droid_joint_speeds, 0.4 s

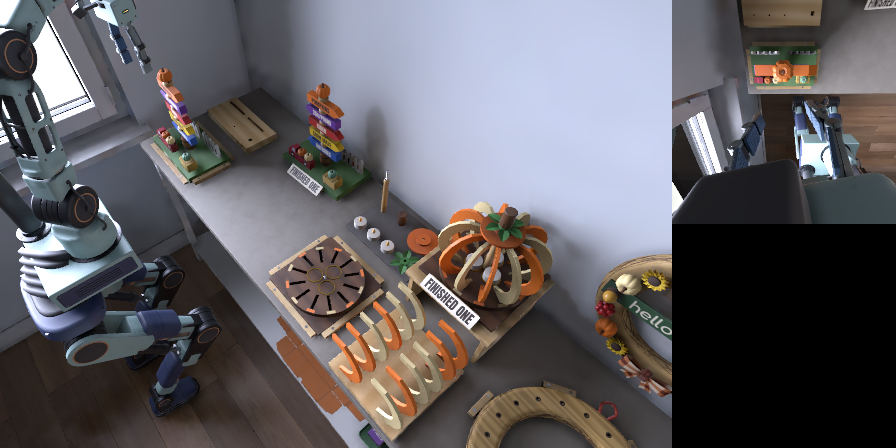R joints -38 7 -1 80 0 93 22, 369 257 378, 1 1 -100, 26 -97 0, 73. Torso joints 222. Base. Camera 95 -972 1053, 39 49 -78, 77 -63 -1

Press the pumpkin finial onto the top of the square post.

[-0.07, -0.18, 0.07, 0.15, 0.01, 0.06, 0.14, 0.42, 0.000, 0.000, 0.000, 0.000]
